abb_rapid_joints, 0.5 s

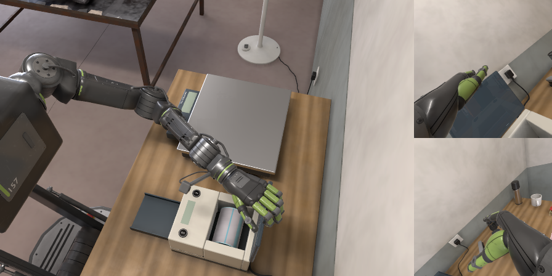R joints 93 74 -57 136 -124 89 -43, 463 -271 415, 73 48 -49, 53 -85 -5, 96, tips 15 -12 123, 21 106 124, 4 106 125, -13 107 122, -28 104 102. L joints 50 27 -47 87 24 -27 28, 678 59 192, 62 -34 -70, -62 33 -71, 0, tips 64 -96 80, 23 -81 105, 5 -84 111, -13 -79 105, -31 -68 91. Torso joints 404. Camera 643 -291 1003, -17 56 -81, 96 28 -1
T_ROB_R: MoveAbsJ [92.9,73.8,-56.6,136.4,-124.0,88.5,-42.8], vmax, fine, tool0;
T_ROB_R: g_MoveTo 96.0;
T_ROB_R: Set_thumb [14.9,-12.0,123.1];
T_ROB_R: Set_index [21.1,105.6,124.2];
T_ROB_R: Set_middle [3.9,106.3,125.3];
T_ROB_R: Set_ring [-12.6,106.7,121.6];
T_ROB_R: Set_little [-28.2,104.3,102.2];
T_ROB_L: MoveAbsJ [50.2,26.9,-47.4,86.8,23.9,-26.5,28.0], vmax, fine, tool0;
T_ROB_L: g_MoveTo 0.0;
T_ROB_L: Set_thumb [64.3,-95.9,79.6];
T_ROB_L: Set_index [23.0,-81.1,105.0];
T_ROB_L: Set_middle [4.8,-84.4,110.9];
T_ROB_L: Set_ring [-13.4,-78.6,105.3];
T_ROB_L: Set_little [-31.4,-68.3,90.7];
Set_torso [404.1];

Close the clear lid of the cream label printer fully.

T_ROB_R: MoveAbsJ [92.9,73.7,-56.7,136.3,-124.1,88.5,-42.8], vmax, fine, tool0;
T_ROB_L: MoveAbsJ [37.4,32.7,-43.5,108.2,14.8,-36.9,34.7], vmax, fine, tool0;
T_ROB_L: Set_thumb [63.6,-96.0,79.6];
T_ROB_L: Set_index [23.0,-80.0,105.0];
T_ROB_L: Set_middle [4.8,-84.6,111.2];
T_ROB_L: Set_little [-31.4,-68.7,90.9];
